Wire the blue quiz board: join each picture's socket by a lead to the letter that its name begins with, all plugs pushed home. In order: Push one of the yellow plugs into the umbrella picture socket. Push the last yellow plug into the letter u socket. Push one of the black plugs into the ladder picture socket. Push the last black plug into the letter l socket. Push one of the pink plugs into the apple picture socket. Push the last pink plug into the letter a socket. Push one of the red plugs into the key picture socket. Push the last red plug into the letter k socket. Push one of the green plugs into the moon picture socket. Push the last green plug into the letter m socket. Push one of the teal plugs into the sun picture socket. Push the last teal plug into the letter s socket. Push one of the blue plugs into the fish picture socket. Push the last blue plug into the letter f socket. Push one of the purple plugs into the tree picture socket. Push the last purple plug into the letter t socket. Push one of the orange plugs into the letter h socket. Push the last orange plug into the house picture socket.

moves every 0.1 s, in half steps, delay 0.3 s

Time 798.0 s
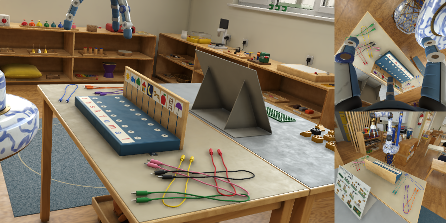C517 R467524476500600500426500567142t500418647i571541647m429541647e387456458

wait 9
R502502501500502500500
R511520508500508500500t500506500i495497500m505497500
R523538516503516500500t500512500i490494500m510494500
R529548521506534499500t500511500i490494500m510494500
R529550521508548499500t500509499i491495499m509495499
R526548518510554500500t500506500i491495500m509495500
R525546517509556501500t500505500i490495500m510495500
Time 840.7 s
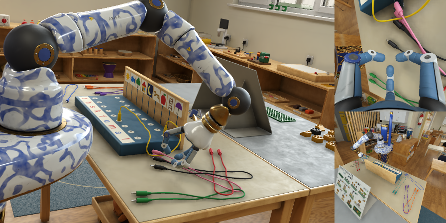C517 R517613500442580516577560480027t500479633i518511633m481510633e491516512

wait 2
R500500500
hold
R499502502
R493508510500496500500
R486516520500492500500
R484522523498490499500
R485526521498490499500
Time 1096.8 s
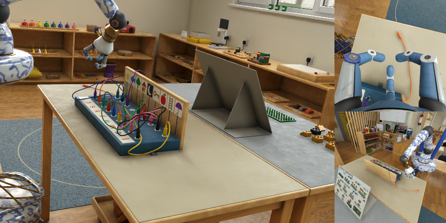C517 R427588687457583537590536525027t500479633i518511633m482511633e394481655

R492586539465528522500e525580565
R494578525474520513500
R497560515485512507500
R498532506494506501500
hold
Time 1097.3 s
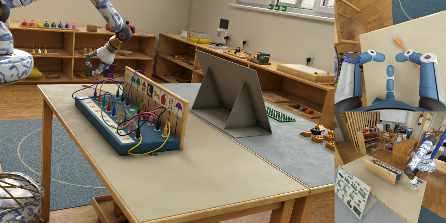C517 R423604702444580522579559483027t500479633i518511633m482511633e401498674

hold
R500498500
hold
hold
hold
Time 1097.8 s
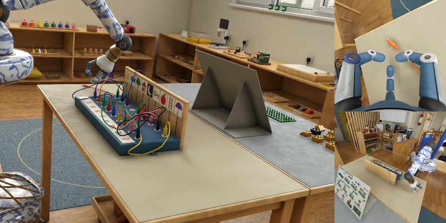C517 R423613704443580520576560474027t500479633i518511633m482511633e403505677

hold
hold
R501500498
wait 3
R493508510
R485518521
R481524526
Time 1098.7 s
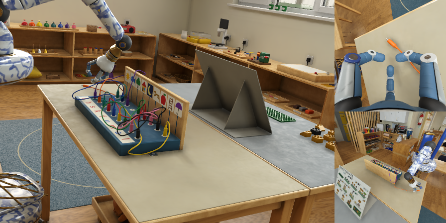C517 R423613704443580520576560474027t500479633i518511633m482511633e403505677

R481528523499500502500
R484530516
R490528507500500500500
R493522503
R494518501t500503500i498498500m503498500
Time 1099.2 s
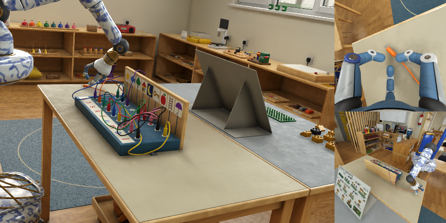C517 R419619709443580519575561474027t500479633i518511633m482511633e402508680

R497512500t500506500i496497500m505497500
Ri496497500
R500504500t500504500i495498500m505497500
R499504502t500504500i495498500m505497500
R497504500t500504500i495498500m505498500
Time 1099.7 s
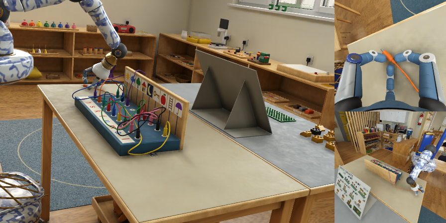C517 R417624710443580519575560474020t500483633i516509633m484509633e403511681

Rt500504500i495499500m505498500
R498502499t500505500i495499500m505498500
R500500500t500500499i499500499m501500499
R500496500t500503497i495498496m505498496
R498490499m505497495
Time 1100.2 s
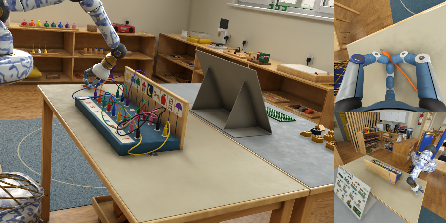C517 R417624710443580519575560474008t500488633i511505633m490505633e403512681

R498478499t500504498i494497496m506497496
R500472500i493497496m507497496
R500470500t500503499i492497496m508497495
R500472500t500504498i492496495m508496494
R500482500i491496494m509496494
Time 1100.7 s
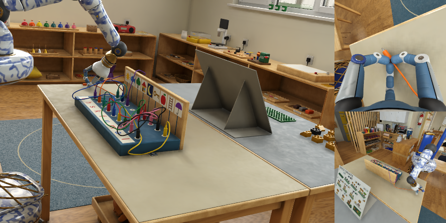C517 R417621710443580519575560474005t500490631i510505632m491504632e403510681

Rt500503499
Ri490496493m510496493
Rt500503498
R501496498t500504498
R509480487500500497500
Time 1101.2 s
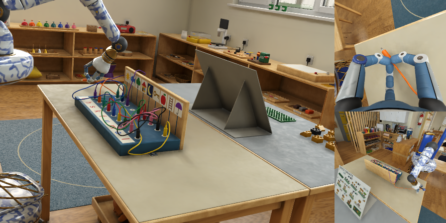C517 R417616710443580519575560474002t500493630i509504632m491503633e401506680

R519460470500498493500
R528438454500498486500
R533424443500498480500
R539420435499496474500
R542424427498496469500
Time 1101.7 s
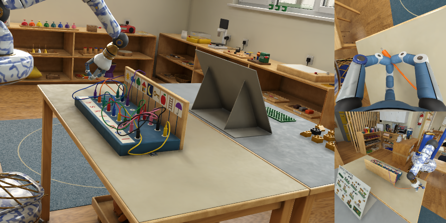C517 R420610706446582519578557475002t500493630i509504632m491503633e400502679

R545438416497496466500
R549454407496494465500
R551470401495494462500
R550482398495494459500
R549488397493492458500
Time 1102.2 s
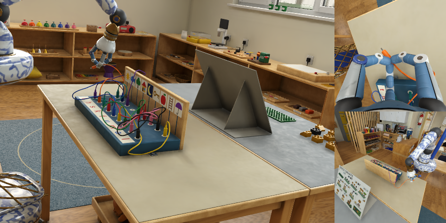C517 R433591685471594517592533477002t500493630i509504633m491504633e390481668

R549492397493492458500
R550496396490494459500
R550498396490494459500
R550498396490494456500
R550498396489494457500
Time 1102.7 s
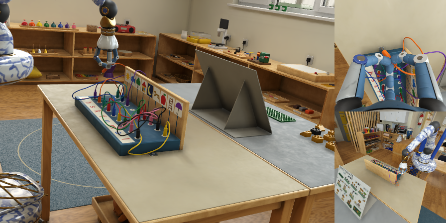C517 R448587657507599512598495482002t500493630i509504633m491504633e383471656

R549502397489494460500
R552506397489494460500
R555514399489496463500
R559526407490496466500
R560544437490496469500
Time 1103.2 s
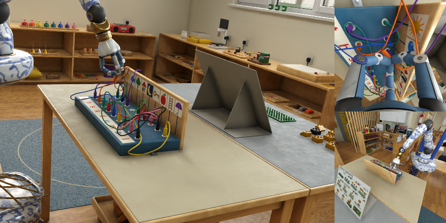C517 R462587629543590504590458490002t500493630i509504633m492504633e382469639

R559558466493498473500
R547558489497500480500
R533546502498500489500
R517526504
R505510503
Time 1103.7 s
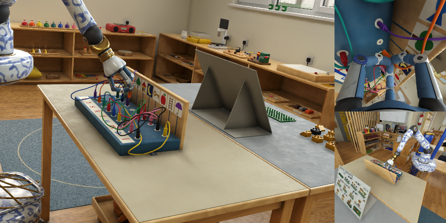C517 R478598611565576498576435498002t500493630i509504633m492504633e386484603

R502502501501500498500
hold
hold
R499500502
hold
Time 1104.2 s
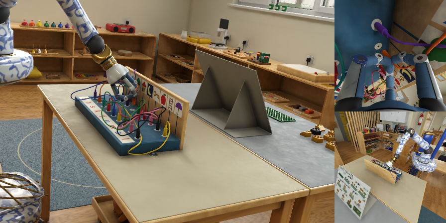C517 R481602611567574498574433498002t500493630i509504633m492504633e390493598

hold
hold
R496504499502502497500
R494510498503506495500
R497510498
R501508498
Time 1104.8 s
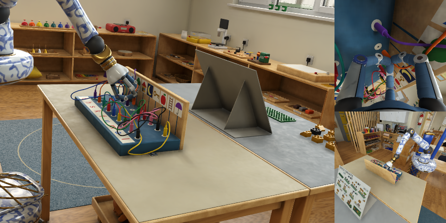C517 R481602611568574498574432498002t500493630i509504633m492504633e389493597

R502506497
R502508497
R501508498
R499506502
hold
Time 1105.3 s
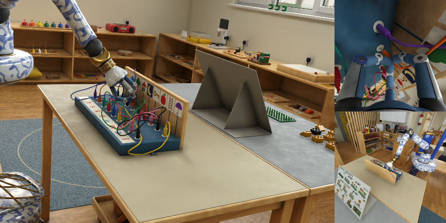C517 R481605611569572497572431495002t500493630i509504633m492504633e389496594

hold
hold
R500506500
R500512500
R500514500
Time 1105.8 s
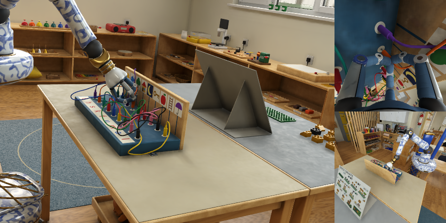C517 R481605611569572497572431495002t500493630i509504633m492504633e390497594

R500514500
R500516500
R500520500502500501500
R500520500
R502518501
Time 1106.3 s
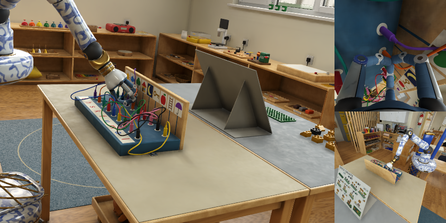C517 R481607611569572497572431495002t500494629i509505633m492505633e390498593

hold
hold
R500504500500500500500t500501500i491495494m509494494
R500496500t500494502i498499497m502498497
R501492498t500487503i506504500m493503500
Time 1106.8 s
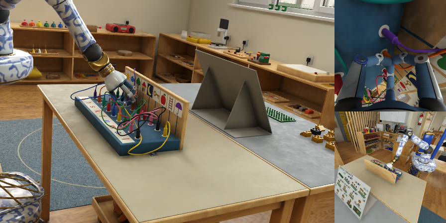C517 R481609611569572497572431494002t500495629i509506632m491506632e390500592

R498492499t500485503i509506500m490506500
R494488501t500488502i510507501m490507501
R492482501t500495501i508505501m494504501
R486474502i506504501
R484464501t500499500i505503501m498501500
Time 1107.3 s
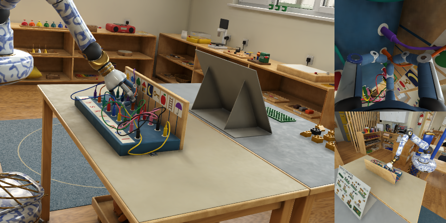C517 R480607610569572497572430494019t500481632i515508632m485508632e390499593

R490448500t500493500i509506500m494504500
R493432500t500489501i513508501m490506501
R485418494i513508500
R473408486i505503501
R453412474i498499501
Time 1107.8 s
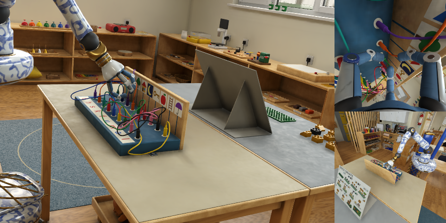C517 R477597610570572497572430495036t500475633i524514633m479512632e385490595

R436422466i496497500
R432434464i496497500
R437444465
R449458471
R463470479
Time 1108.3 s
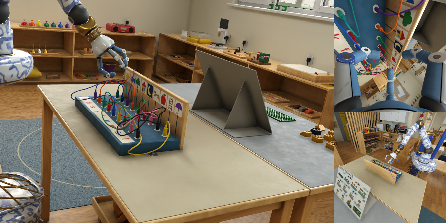C517 R465574605570572497571430495051t500467634i530518634m472517633e367472602

R481484489
hold
hold
R501500498
hold
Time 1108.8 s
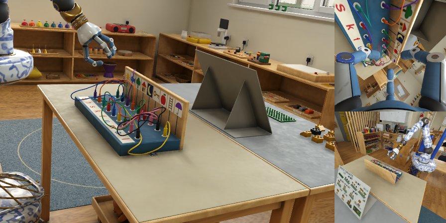C517 R455565599570572497572430495050t500467634i528516634m472517633e352465604

hold
hold
hold
hold
hold
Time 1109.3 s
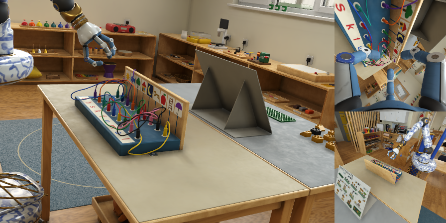C517 R455565599570572498572430495050t500467634i528516634m472517633e352465604

hold
hold
hold
hold
hold
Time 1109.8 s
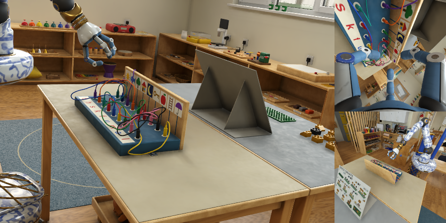C517 R455565599570572498572430495050t500467634i528516634m472517633e352465604

done
